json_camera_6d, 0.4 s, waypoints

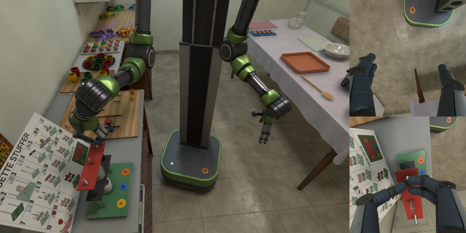R -301 97 721, 2 71 70, 100 0 -3, 2, tips 0 -11 129, 12 8 131, -12 8 131. L 470 75 1029, 2 71 70, 25 -68 69, 126, tips 0 75 145, 12 -74 147, -12 -74 147. Base. Camera 809, -2 -71 -70
{"right": {"position": [-0.301, 0.097, 0.721], "rotation": [0.025, -0.703, 0.711, 1.000, 0.004, -0.031], "gripper": 0.002, "thumb": [0.000, -0.011, 0.129], "index": [0.012, 0.008, 0.131], "middle": [-0.012, 0.008, 0.131]}, "left": {"position": [0.470, 0.075, 1.029], "rotation": [-0.969, -0.163, 0.187, 0.247, -0.684, 0.686], "gripper": 0.126, "thumb": [0.000, 0.075, 0.145], "index": [0.012, -0.074, 0.147], "middle": [-0.012, -0.074, 0.147]}, "base": [0.000, 0.000, 0.000]}

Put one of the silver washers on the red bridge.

{"right": {"position": [-0.300, 0.100, 0.723], "rotation": [0.025, -0.703, 0.711, 1.000, 0.004, -0.031], "gripper": 0.000, "thumb": [0.000, -0.010, 0.129], "index": [0.012, 0.007, 0.131], "middle": [-0.012, 0.007, 0.131]}, "left": {"position": [0.470, 0.075, 1.029], "rotation": [-0.969, -0.162, 0.187, 0.247, -0.683, 0.687], "gripper": 0.126, "thumb": [0.000, 0.075, 0.145], "index": [0.012, -0.074, 0.147], "middle": [-0.012, -0.074, 0.147]}, "base": [0.000, 0.000, 0.000]}
